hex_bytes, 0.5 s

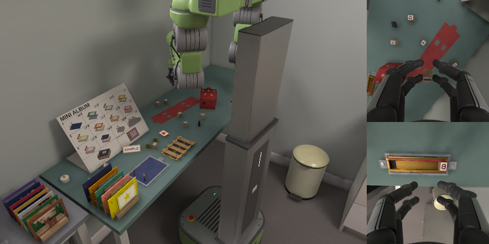R 412 836 1624, 0 100 0, 54 0 84, 39, tips 18 -28 147, 18 27 147, -18 27 146, -18 -27 147. L -55 710 1451, 0 100 0, -98 0 17, 17, tips 18 17 147, 18 -16 146, -18 -17 146, -18 17 146. Base. Camera 925, -1 56 83, 100 2 0

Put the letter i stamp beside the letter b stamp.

800800800800800800B04800800800800800800800800800800800800800800800800800800DDD8008008008008008008008008008008008007D56EF78D
